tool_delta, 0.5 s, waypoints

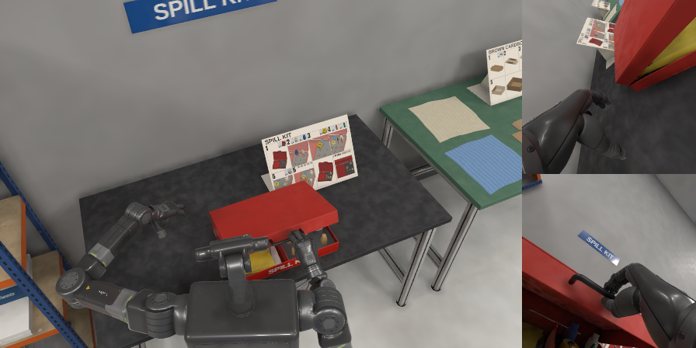R 47 1281 930, -35 28 89, -10 -96 26, 0, tips 16 39 124, 23 54 125, 6 54 124, -10 41 58, -22 41 53. L -415 1315 1045, -10 96 24, -73 10 -68, 90, tips 15 6 125, 24 -99 126, 6 -99 126, -10 -40 66, -21 -39 60. Base. Camera 1484, -4 71 70, 100 5 0

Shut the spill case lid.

R500446494501501500500t501504498i500500500m500500500r500500500l500500500 L500500500500500500499t500500500i500500500m500500500r500500500l501500499 B500500500
